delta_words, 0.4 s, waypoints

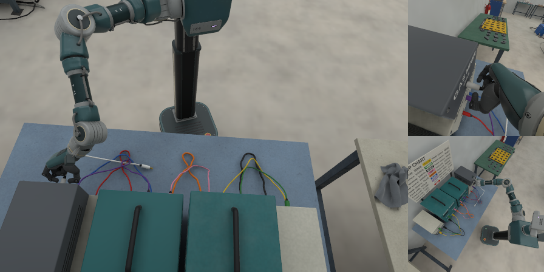R -386 859 284, -3 88 -48, -100 1 7, 16, tips 15 26 106, 17 69 108, 7 44 67, -10 42 58, -22 42 54. Base. Camera 1108, 7 87 49, 100 -8 0

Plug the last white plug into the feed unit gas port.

R right 1 up 14 away 9 close 1t502500500i500499500m500499507r500498507l501498506 B500500500
